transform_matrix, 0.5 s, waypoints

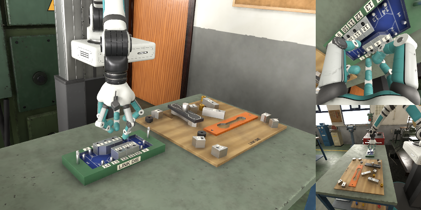R 516 -247 73, -1 2 -100, -100 -1 1, 34, tips 0 -43 146, 26 -8 108, 11 13 147, -9 13 147, -25 -9 108. Base. Camera 1150 -684 457, -68 64 -36, 67 74 6
matrix: 0.008 -1.000 -0.013 0.516 -1.000 -0.009 0.025 -0.247 -0.025 0.013 -1.000 0.073; gripper: 0.034; thumb: 0.000 -0.043 0.146; index: 0.026 -0.008 0.108; middle: 0.011 0.013 0.147; ring: -0.009 0.013 0.147; little: -0.025 -0.009 0.108
base: 0.000 0.000 0.000

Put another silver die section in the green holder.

matrix: 0.610 -0.792 -0.010 0.601 -0.792 -0.610 0.017 -0.162 -0.019 -0.002 -1.000 0.096; gripper: 0.035; thumb: 0.000 -0.042 0.146; index: 0.026 -0.008 0.109; middle: 0.010 0.015 0.147; ring: -0.010 0.014 0.146
